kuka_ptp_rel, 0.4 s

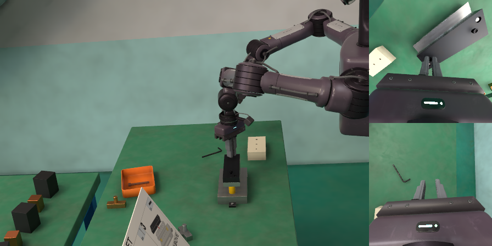R joints 102 52 -110 100 -54 -22 -72, 627 -250 158, 58 -3 -81, 34 -90 28, 26. L joints 105 16 -115 87 -70 15 135, 510 58 114, 0 0 -100, 44 90 0, 8. Torso joints 767. Base. Camera -62 1782 1053, 36 -84 -41, -93 -35 -9

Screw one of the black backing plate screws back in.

R: PTP_REL {A1 -0.11, A2 -0.11, A3 -0.04, A4 -0.17, A5 0.11, A6 0.00, A7 -0.05}
L: PTP_REL {A1 4.66, A2 -2.48, A3 -7.05, A4 1.07, A5 6.57, A6 4.58, A7 -44.88}
L: GRIP(0.0)
